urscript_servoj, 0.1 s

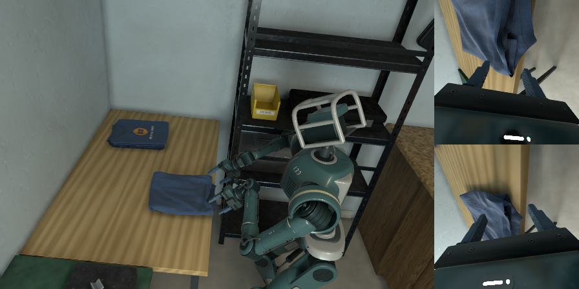R joints 20 61 -46 122 19 -56 -44, 471 -257 845, 71 9 -70, -66 -25 -71, 87. L joints 36 3 -75 103 -11 -103 -21, 429 -41 847, 72 11 -69, -69 6 -72, 68. Torso joints 391. Base. Camera 296 1195 2025, 11 -83 -55, -98 -19 9
servoj([0.3485, 1.0658, -0.8052, 2.1376, 0.3277, -0.9720, -0.7731]) # right
rq_move(54) # right
servoj([0.6227, 0.0483, -1.3044, 1.7954, -0.1997, -1.8041, -0.3600]) # left
rq_move(98) # left
set_torso([0.391])
set_base([0.000, 0.000, 0.0000])

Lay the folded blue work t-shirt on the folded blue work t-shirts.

servoj([0.2968, 1.0439, -0.7722, 2.1137, 0.2659, -0.9268, -0.6706]) # right
rq_move(50) # right
servoj([0.5908, 0.0533, -1.3084, 1.7812, -0.2683, -1.7703, -0.2632]) # left
set_base([0.000, 0.000, 0.0001])
